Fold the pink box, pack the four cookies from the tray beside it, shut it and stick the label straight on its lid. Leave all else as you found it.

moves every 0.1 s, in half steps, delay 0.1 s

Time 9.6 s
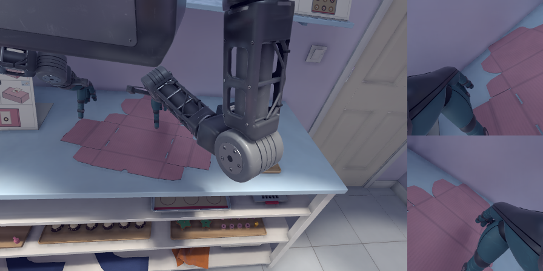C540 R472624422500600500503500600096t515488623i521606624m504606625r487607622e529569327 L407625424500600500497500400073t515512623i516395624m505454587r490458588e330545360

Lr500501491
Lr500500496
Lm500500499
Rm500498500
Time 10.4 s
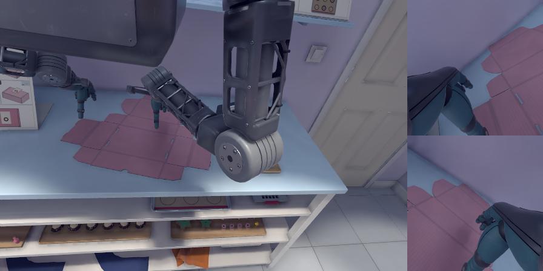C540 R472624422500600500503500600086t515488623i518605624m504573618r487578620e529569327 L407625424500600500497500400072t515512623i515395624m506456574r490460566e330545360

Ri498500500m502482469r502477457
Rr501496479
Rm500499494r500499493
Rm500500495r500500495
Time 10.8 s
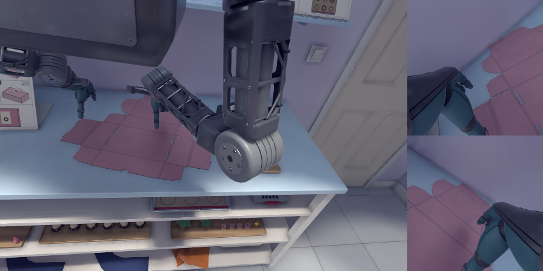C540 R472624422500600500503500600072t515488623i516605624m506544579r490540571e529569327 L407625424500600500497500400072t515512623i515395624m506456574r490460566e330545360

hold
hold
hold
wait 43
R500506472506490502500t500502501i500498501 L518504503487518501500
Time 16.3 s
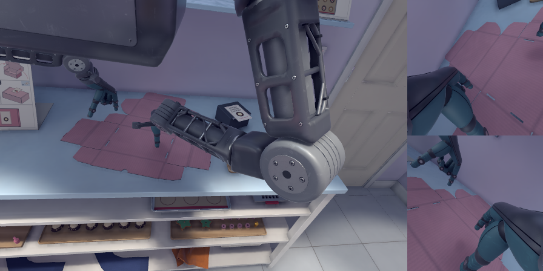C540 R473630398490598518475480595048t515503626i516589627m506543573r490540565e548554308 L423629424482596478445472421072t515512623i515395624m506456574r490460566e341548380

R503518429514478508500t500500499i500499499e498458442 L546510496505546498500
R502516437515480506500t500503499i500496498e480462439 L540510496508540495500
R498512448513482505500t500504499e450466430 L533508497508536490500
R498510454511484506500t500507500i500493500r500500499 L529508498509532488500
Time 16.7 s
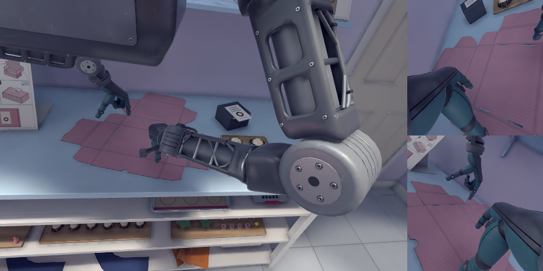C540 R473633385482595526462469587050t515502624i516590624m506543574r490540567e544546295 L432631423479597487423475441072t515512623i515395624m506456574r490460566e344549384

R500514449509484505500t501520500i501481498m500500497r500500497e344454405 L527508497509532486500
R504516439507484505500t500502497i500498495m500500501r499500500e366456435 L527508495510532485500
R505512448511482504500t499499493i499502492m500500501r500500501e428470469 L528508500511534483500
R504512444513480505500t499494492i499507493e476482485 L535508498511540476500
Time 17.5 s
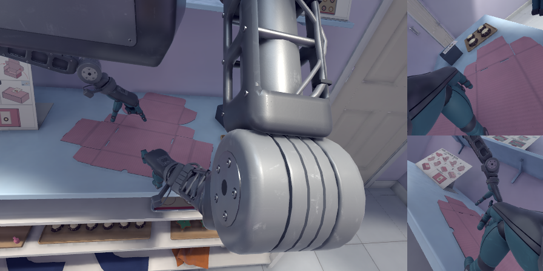C540 R473638362468588534444453568035t515512613i515581613m506543574r490540566e523536280 L446635423501600505401502489072t515512623i515395624m506456574r490460566e348544396

R504516439514478508500t501505499i501495498r500500499e547506511 L542510503502544501500
R503510463509486504500t501513497i502488496m500500498r500501498e531504509 L525504501502528501500
R501504485t500500499i500501500m500500501r500500501 L511502500
Rt500506497i501494495m500500499r500500499
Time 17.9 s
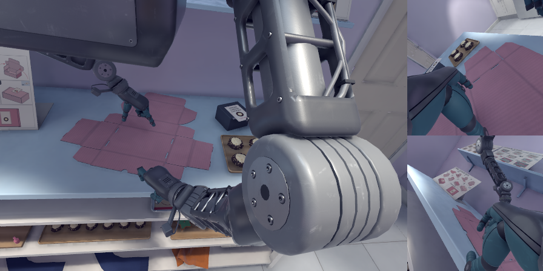C540 R474640352460584537438445557019t516523611i517570610m506544572r490541564e529537282 L453636423503600506401502514072t515512623i515395624m506456574r490460566e355542404

Rt500492496i499508498m500500502r500500502
Rt500495497r500500501
hold
hold
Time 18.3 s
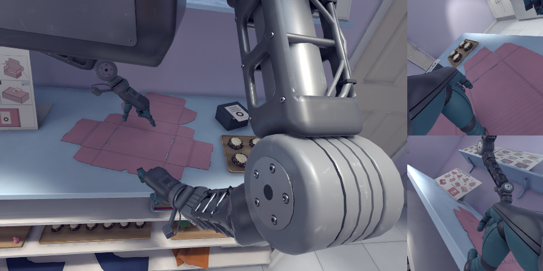C540 R474640352460584537438446557027t516517607i516576608m506543574r490540566e529537282 L453636423503600505401502514072t515512623i515395624m506456574r490460566e356542404

hold
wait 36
L497536497
L495570496
L496580494
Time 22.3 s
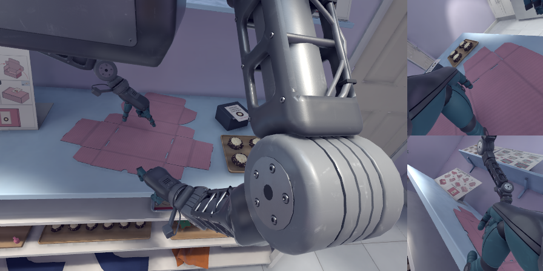C540 R474640352460584537438446557029t516517607i516578608m506544574r490540566e529537282 L453641423502600505401502514072t515512623i515395624m506456574r490460566e358545403

L501562498e532522495
L499546502
L499534502
L496522499
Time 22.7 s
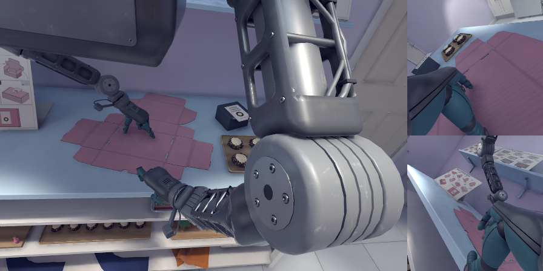C540 R474640352460584537438446557029t516517607i516578608m506544574r490540566e529537282 L453652423503600505401502514075t516515622i515395624m506456574r490460566e363549402

Lt499495502
L490520486500500500500t498495502
L491520473500498500500t498494502
L491520462498498499500t498494502
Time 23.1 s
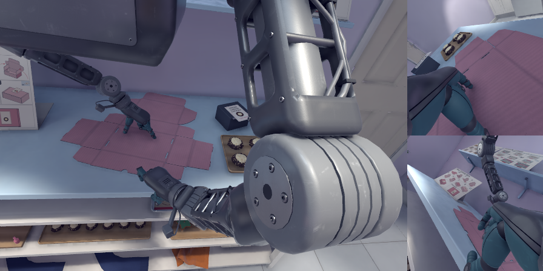C540 R474640352460584537438446557029t516517607i516578608m506544574r490540566e529537282 L453652422502600506401501514076t515516622i514394623m506456574r490460566e363548402

L493520457496496499500t501493502
L493520450t505493503i504502501
L494518447496498499500t510492504i505503502
L493518444496496500500t515491504i506504502
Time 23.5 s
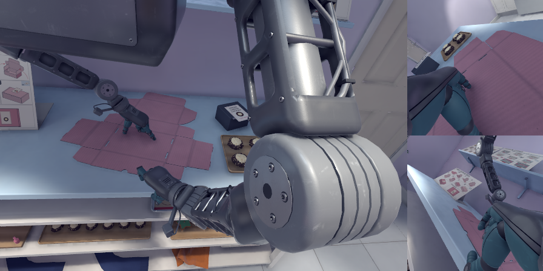C540 R474640352460584537438446557029t516517607i516578608m506544574r490540566e529537282 L453653418502600507401502511077t504515620i512391622m506456574r490460566e360550399

L494518447496496500500t517491504i506505502
L493518446496496500500t518490505
L492518448496496500500t518490505i505507503
L491520450496496500500t517489505
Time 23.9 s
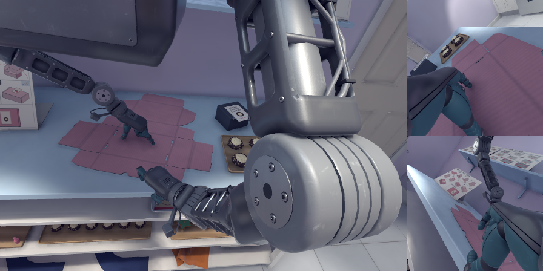C540 R474640352460584537438446557029t516517607i516578608m506543574r490540566e529537282 L453652411502600507400502508076t509515621i516391622m506456574r490460566e358552394

L493520450496496499500t518488504i503509503
L492522448496494499500t518487504i502511503
L492522448t518486504i502512504
L492522459496496500500t518485504i501513504
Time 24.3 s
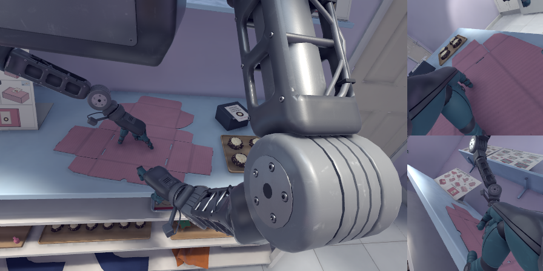C540 R474640352460584537438446557029t516517607i516578608m506544574r490540566e529537282 L453652405502600507400502506077t512516621i517393623m506456574r490460566e355555388

Lt518484504i502515504
Lt517483504i501516504
Lt517482504
Lt517481505
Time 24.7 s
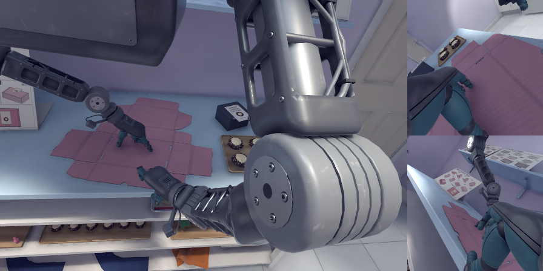C540 R474640352460584537438446557029t516517607i516578608m506544574r490540566e529537282 L453652403502600507400502506076t514516621i516394623m506456574r490460566e355555387

Lt517480505
hold
Lt516479505
Li501515504
Lt516479505
Lt516478505
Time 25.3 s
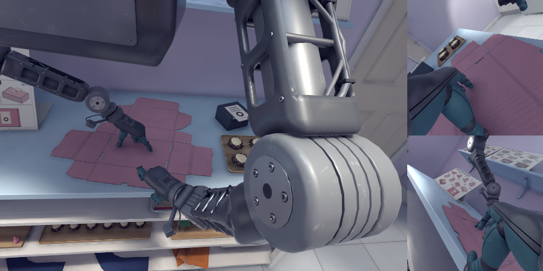C540 R474640352460584537438446557029t516517607i516578608m506543574r490540566e529537282 L453652403502600506400501506075t516515622i516394624m506456574r490460566e355555387

L492524476t515478505
L492524465t515477505i500515504
L493524457
L495524451
L494526453i503510502
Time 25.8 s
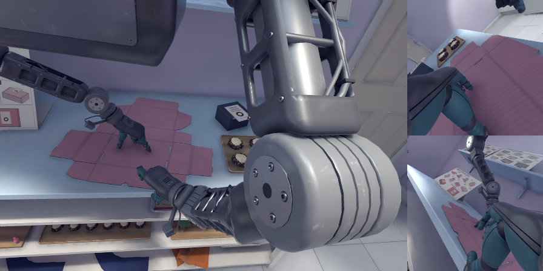C540 R473640352460584537438446557029t516517607i516578608m506544574r490540566e529537282 L453651401502600507400501506068t516511624i513399625m506456574r490460566e354556384

L494528453i504509502
L492528452t514482503
L493528450i505509502
L493528457t514483503i505510503
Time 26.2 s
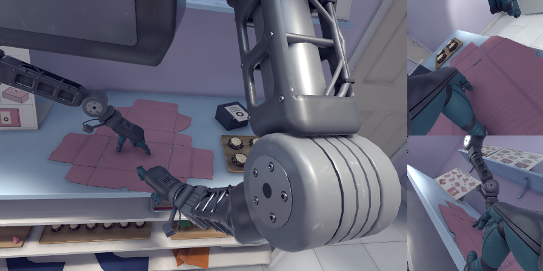C540 R474640352460584537438446557029t516517607i516578608m506543574r490540566e529537282 L453651396501600507400501505068t516511623i513399625m506456574r490460566e354557380

hold
L494518481t514483503i506510503
L499506491
L501496498t513485503
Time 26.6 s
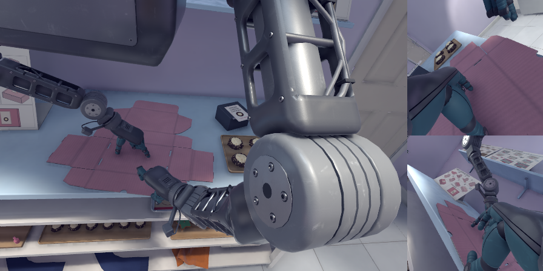C540 R474640352460584537438446557029t516517607i516578608m506543574r490540566e529537282 L454651394501600506400501505066t518509624i515400625m506456574r490460566e353558380

L499488502t508489502
L499488504t503495501i501503501
Lt496504499i498492498
Lt489513498i496488497
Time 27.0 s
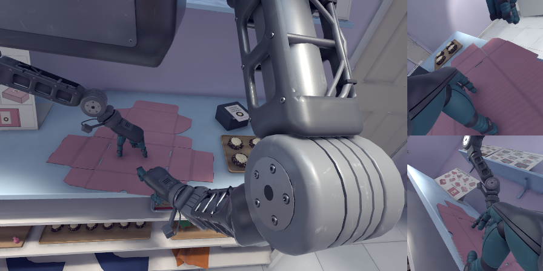C540 R474640352460584537438446557029t516517607i516578608m506543574r490540566e529537281 L454649394501600505400501505050t528497627i519408628m506456574r490460566e352557381

Lt488513497i496488497
Lt491510497
hold
hold
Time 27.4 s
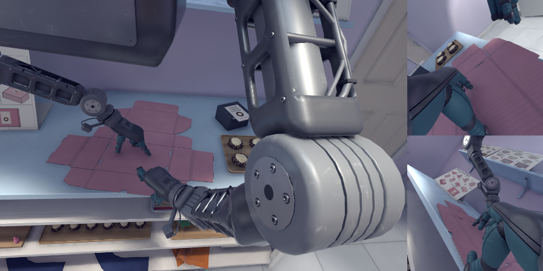C540 R474640352460584537438446557029t516517607i516578608m506543574r490540566e529537282 L454649395502600505400502504070t516511623i515396624m506456574r490460566e352557381

hold
hold
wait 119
R493532508e504528523 L493498529e500486528
R487562517e500554540 L487498553
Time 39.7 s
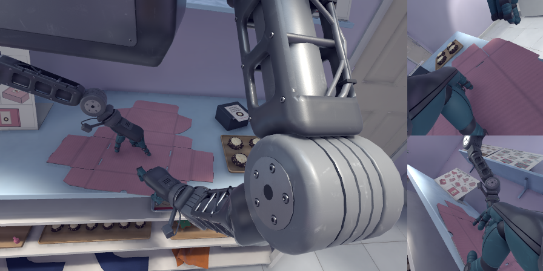C540 R474640352460584537438446557029t516517607i516578608m506543574r490540566e529539283 L454649395502600505400502504071t515512623i515396624m506456574r490460566e353556383

R490572522e497560548 L487506553
R494558515e499548542 L494520517
R501534520e507532533 L501526496
R504508540 L500524500
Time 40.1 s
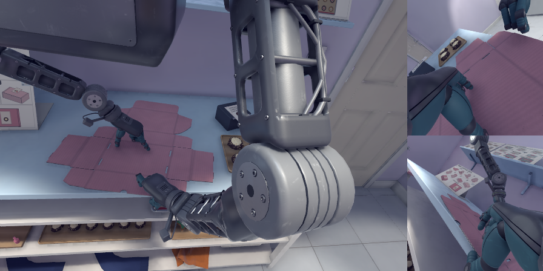C540 R472653355460584537438445557029t516516607i516578608m506544574r490540566e529549291 L452651402502600505400502505071t515512623i515396624m506456574r490460566e354554387

R502474535498500499500 L497520503i500498499
R500450517497500497500 L494518500t499497501i500497499
R500436513495500496500
R500436523496500494500 Lt499495502i500496499
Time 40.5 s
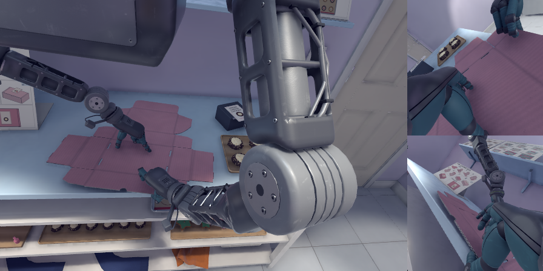C540 R472648361461585536437447557030t516515608i516578608m506544574r490540566e535545290 L453652402502600505400501504074t516515622i515396624m506456574r490460566e355555387

R501440537496500494500 Lt498495502
R499448547496500494500t499502498 Lt498494502i500496499
R502458558496500494500
R499470564494500493500t498502498 Lt498494502
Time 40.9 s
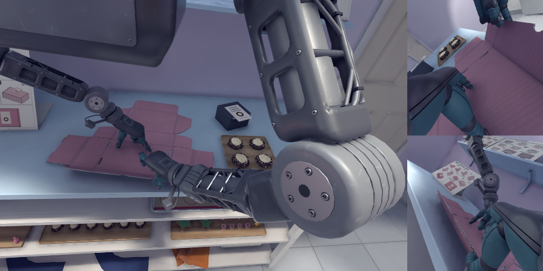C540 R472637368464588533435452559031t517515608i516578608m506544574r490540566e544543291 L453651402501600505400501504074t516514622i515395624m506456574r490460566e355555387

R502484569494504493500t498502498 Lt498494502
R504498570492510493500 Lt498493502
R504512568490518492500t498501499
R505524566491524490500 Li502501501
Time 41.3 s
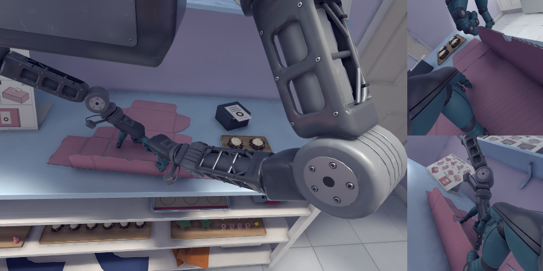C540 R473635380470591529436458564028t517517606i516578608m506544574r490540566e551547301 L453652402500600505400500504075t515514623i514392623m506456574r490460566e355555387

R508536559491530490500
R507540550491528490500t498499499 Lt498493502
R506530530494518493500 Li502502501
Lt499493502
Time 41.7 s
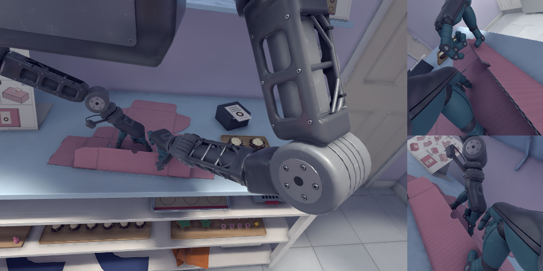C540 R474641391481594528447466578028t516518606i516578608m506544574r490540566e544553303 L452652402500600505400500503074t515513623i514392623m506456574r490460566e355555387

R503504503t498498500 Li503503501
R503504503500500500500 Lt499492502
Li503504501
Rt498498500 Li502504502
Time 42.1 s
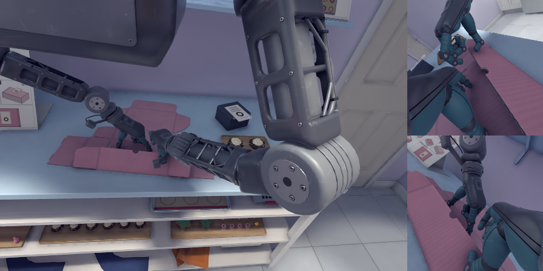C540 R474641392482595527449467579028t516517606i516578608m506544574r490540566e543553303 L453652403500600505400500503074t515514623i515392623m506456574r490460566e355555387

hold
R503502499502498501500t498498500 Lt498491503i502505502
R501490485506488502500t498498500
R499478468509478505500t498498500 Lt498490502
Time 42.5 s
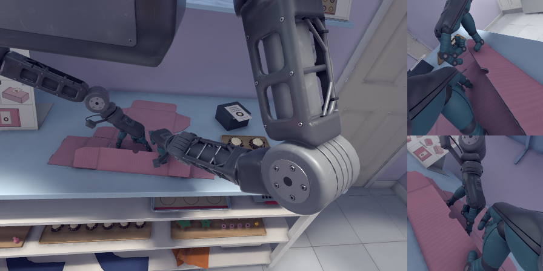C540 R474641392481594527448467579029t516516607i516578608m506544574r490540566e545553303 L453652403501600505400500503074t515513623i515393623m506456574r490460566e355555387

R499472452510472508500 Li501505501
R495474445510472508500 Li501506502
R495482440510476508500 Li501508502
R495490440509480510500 Lt498489503i501509503
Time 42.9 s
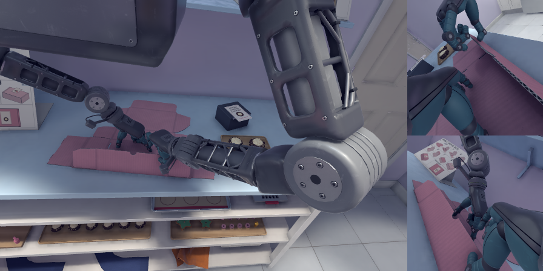C540 R473636383472591529437460566031t515515607i516578608m506544574r490540566e551547300 L453652403501600505400500504074t515514622i516393623m506456574r490460566e355555387

R495504438507488509500t500500499e469478456 Li501511504
R498510442506494507500t500497502i499503503 Lt498491502i501512504
R507504447502488505500t501498502 Lt498492502i502513504
R522494464503478503500t500497505i499505506
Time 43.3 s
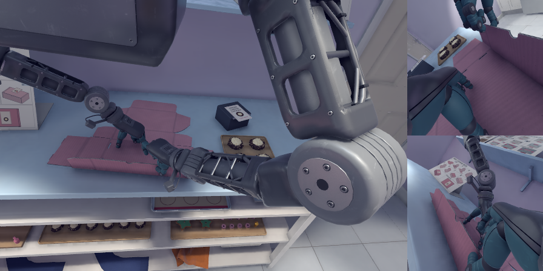C540 R472636371465588532435453559032t514514608i515579609m506544574r490540566e547543293 L453652402501600505400501504073t515514622i515395624m506456574r490460566e355555387

R530490473506470502500t501497505i500503504 Li502512503
R525492473510468502500t500497505i500504506 Lt498492501
R522494476515466499500t500496506i500502505 Li501510502
R521498478518466498500t500498504i500503506 Lt498492501
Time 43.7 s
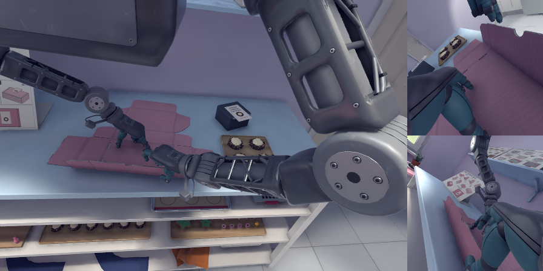C540 R477634365458586529425449542039t515510614i515585616m506544574r490540566e558540298 L453651402502600505400502504073t515515622i516397625m506456574r490460566e355555387

R520502480522466498500t500496506i500503505 Lt497493501
R520504480525466497500i500503504 Li501511503
R520504482527466495500t500496506i500503505 Li501512503
R522504482527464495500t499496504i500504503
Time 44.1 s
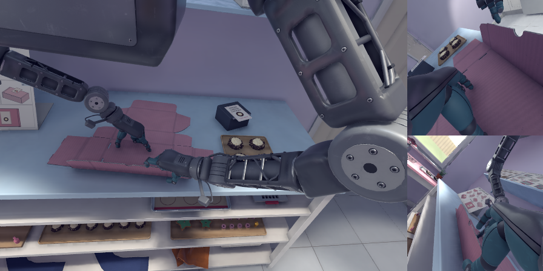C540 R481634361453582532417447514046t515506621i515589622m506544574r490540566e562539302 L453651402502600505400501504073t515514622i516397624m506456574r490460566e355555387

R521504484527464495500t499496503i500504502
R519504484526468495500t501497501 Li501512503
R511502489516480497500
Rt501499500
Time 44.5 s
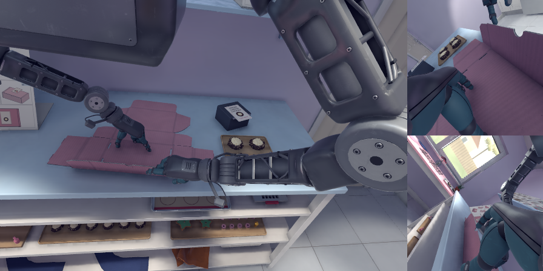C540 R485635358448577535415450485053t515501624i515594625m506544574r490540566e566539306 L453651402502600505400501504073t515514622i516397624m506456574r490460566e355555387

R500500500500498500500
hold
Li500512503
hold
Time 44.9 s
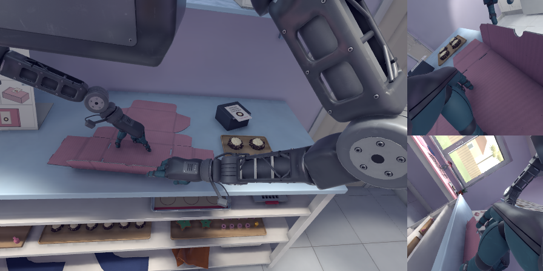C540 R485635357447577535415450483053t515500624i515594625m506544574r490540566e566539306 L453651402502600505400501504073t514514621i515397625m506456574r490460566e355555387

Lt498493501
hold
Li501511502
hold
Li501511502
Lt499493502
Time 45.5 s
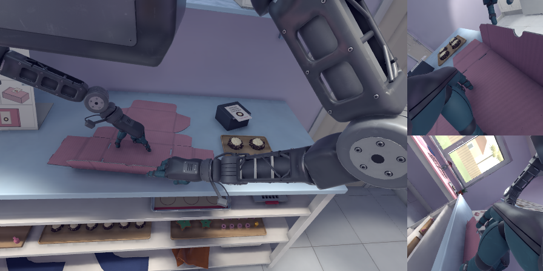C540 R485635357447577535415450483053t515500624i515594625m506544574r490540566e566539306 L453651402502600505400501504073t514514621i515397624m506456574r490460566e355555387

Li501512503
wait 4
Li502511502
hold
hold
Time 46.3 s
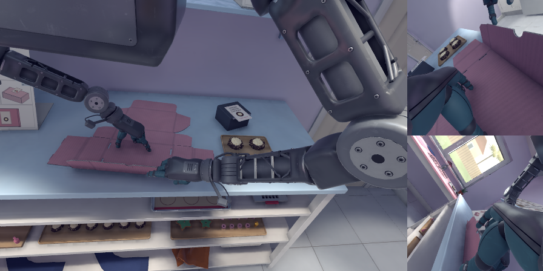C540 R485635357447577535415450483053t515500624i515594625m506544574r490540566e566539306 L453651402502600505400502504073t515515622i515398624m506456574r490460566e355555387

hold
Li501511503
hold
Lt499493501
hold
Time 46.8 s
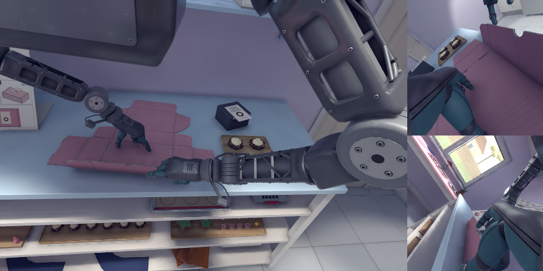C540 R485635357447577535415450483053t515500624i515594625m506544574r490540566e566539306 L453651402502600505400501504073t515514622i515397625m506456574r490460566e355555387

hold
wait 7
R515514516509496499500
R530524535515494499500
R532516552513494499500
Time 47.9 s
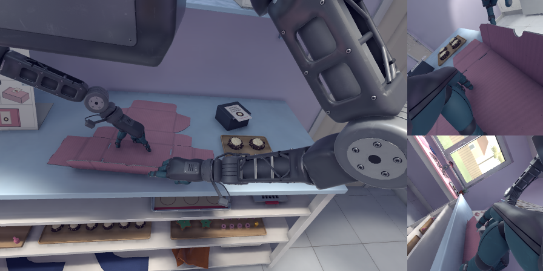C540 R488637361446575538416451478053t515500624i515594625m506544574r490540566e566541308 L453651402502600505400501504073t515514622i515397625m506456574r490460566e355555387

R520500555506496500500
R505488560500498500500e507514528
R490484560494500500500
R473480560487502500500
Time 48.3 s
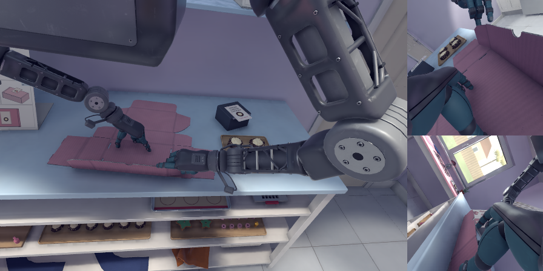C540 R490636372446575538416451476053t517500625i515594625m506544574r490540566e567544313 L453651402502600505400501504073t515514622i515397625m506456574r490460566e355555387

R462480556480500501500t497500500
R451482546474500501500
R442484534474500501500
R436490517474500501500t497502500
